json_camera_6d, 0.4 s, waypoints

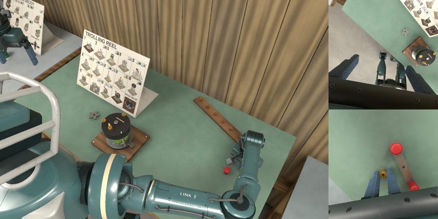R 315 241 1048, 4 65 76, -63 -58 52, 17. L -517 -174 919, 3 65 76, 99 6 -10, 110. Base. Camera 990, -3 -64 -77
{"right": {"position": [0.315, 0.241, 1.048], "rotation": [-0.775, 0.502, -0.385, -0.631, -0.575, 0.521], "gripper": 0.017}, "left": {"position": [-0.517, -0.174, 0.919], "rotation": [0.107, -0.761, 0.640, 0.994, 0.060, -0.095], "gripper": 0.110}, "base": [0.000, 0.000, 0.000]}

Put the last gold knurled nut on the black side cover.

{"right": {"position": [0.245, 0.190, 1.016], "rotation": [-0.714, 0.550, -0.433, -0.699, -0.525, 0.485], "gripper": 0.007}, "left": {"position": [-0.517, -0.174, 0.918], "rotation": [0.107, -0.761, 0.640, 0.994, 0.060, -0.096], "gripper": 0.110}, "base": [0.000, 0.000, 0.000]}
